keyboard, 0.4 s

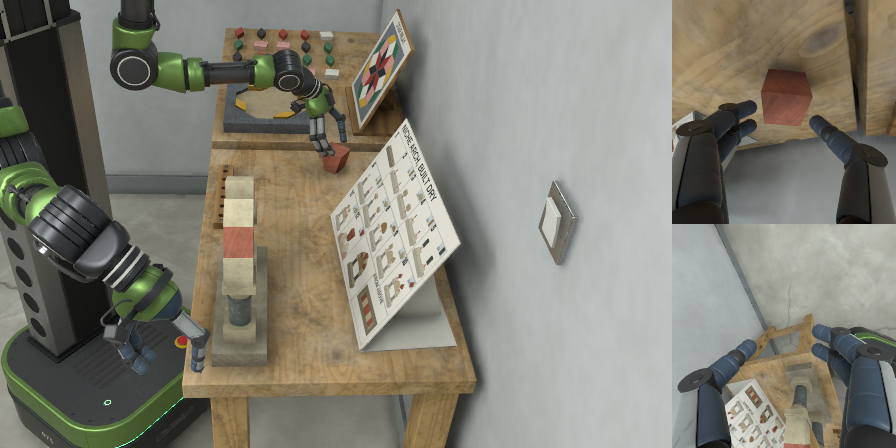R -178 755 634, 20 97 -10, -95 22 21, 61, tips 0 -39 145, 12 38 146, -12 38 146. L 60 938 1515, 40 88 -24, 51 0 86, 58, tips 0 37 145, 12 -38 147, -12 -38 147. Base. Camera 1772, 4 62 78, 100 -7 0

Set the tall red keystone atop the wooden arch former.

L> f21 s1 e1 x1 thumb 0 -1 0 index 0 2 0 middle 0 2 0
